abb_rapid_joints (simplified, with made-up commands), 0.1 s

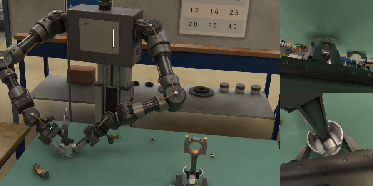R joints 66 25 -112 80 -9 16 -124, 519 -12 33, 3 82 -57, 100 -3 0, 80. L joints 43 32 -72 94 -35 -13 49, 503 38 34, 23 -71 -66, 95 30 0, 21. Torso joints 794. Camera 1977 726 969, -89 -24 -38, -28 96 4
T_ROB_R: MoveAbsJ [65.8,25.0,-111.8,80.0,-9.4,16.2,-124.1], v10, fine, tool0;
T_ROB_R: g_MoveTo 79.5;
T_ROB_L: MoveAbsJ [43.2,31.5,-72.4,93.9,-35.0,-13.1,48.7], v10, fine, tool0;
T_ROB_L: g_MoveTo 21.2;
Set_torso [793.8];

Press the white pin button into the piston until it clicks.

T_ROB_R: MoveAbsJ [65.6,23.8,-111.7,80.2,-9.7,15.6,-123.6], v80, fine, tool0;
T_ROB_R: g_MoveTo 66.1;
T_ROB_L: MoveAbsJ [42.9,30.5,-72.2,93.2,-33.7,-12.4,47.5], v80, fine, tool0;
T_ROB_L: g_MoveTo 10.3;
